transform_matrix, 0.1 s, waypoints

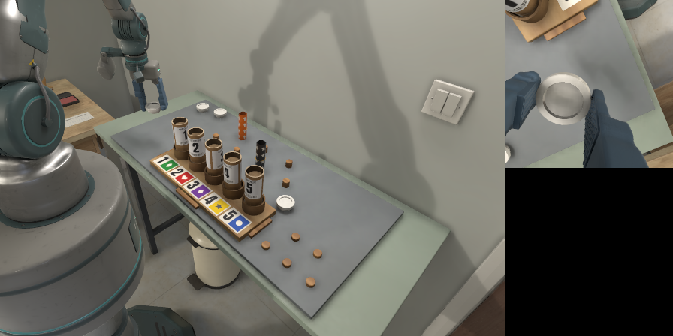R 292 407 160, -1 0 -100, -90 44 1, 50. Base. Camera 191 -571 667, 35 69 -63, 90 -43 3
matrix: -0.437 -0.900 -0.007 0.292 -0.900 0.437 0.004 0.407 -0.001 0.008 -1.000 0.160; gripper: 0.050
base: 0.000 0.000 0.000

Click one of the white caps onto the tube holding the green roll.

matrix: -0.425 -0.905 0.000 0.321 -0.905 0.425 -0.008 0.341 0.007 -0.003 -1.000 0.188; gripper: 0.042
